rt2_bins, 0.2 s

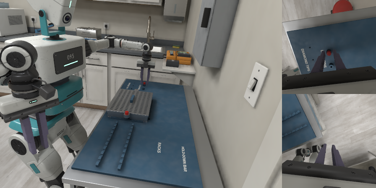R 330 -400 159, 0 0 -100, -36 -93 0, 22. L 372 525 44, 0 0 -100, 98 18 0, 32. Base. Camera 711 -708 533, -25 87 -42, 95 31 7

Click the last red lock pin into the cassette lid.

0 128 128 128 128 128 128 212 128 128 127 128 128 128 255 128 128 128
